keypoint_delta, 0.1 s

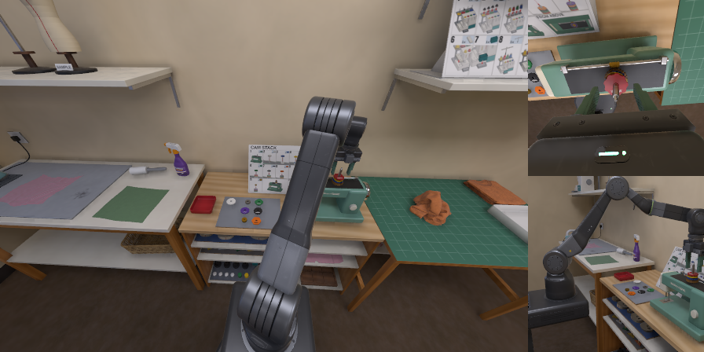R 363 498 671, 0 100 0, 100 0 -6, 63. Base. Camera 776, 0 62 79, 100 0 0

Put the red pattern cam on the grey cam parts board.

R500518500500501499500501499 B500500500
